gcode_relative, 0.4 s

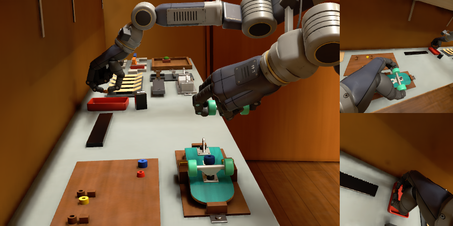R 735 -289 47, 0 0 -100, 100 -6 0, 3, tips 18 33 107, 19 58 108, 6 44 66, -10 42 59, -21 41 53. L 407 150 121, 10 -70 -71, -99 -14 0, 68, tips 15 -6 125, 24 -89 125, 6 -90 125, -10 -43 56, -22 -42 51. Base. Camera 420 990 331, 11 -96 -26, -99 -10 -3

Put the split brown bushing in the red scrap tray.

T1 G91 G1 X0.2 Y-0.4 Z-0.3 A0.0 B0.0 C0.0 S0.0
T2 G91 G1 X0.2 Y-0.5 Z0.0 A0.0 B0.0 C0.0 S53.2
M100 (base) 1.9 -17.9 0.0
